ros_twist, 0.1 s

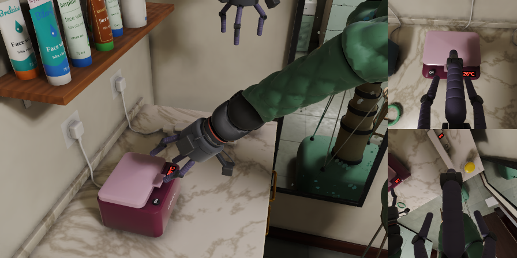R 596 -280 364, 0 0 -100, 0 -100 0, 102. L 701 59 171, 71 0 -70, 36 -87 35, 63. Camera 489 608 677, 21 -79 -57, -97 -26 0

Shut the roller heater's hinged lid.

right_twist: {linear: {x: -0.003, y: 0.000, z: 0.001}, angular: {x: 0.00, y: 0.00, z: 0.00}}
right_gripper: {position: 0.102}
left_twist: {linear: {x: -0.066, y: -0.002, z: 0.138}, angular: {x: 0.00, y: 0.00, z: 0.00}}
left_gripper: {position: 0.063}
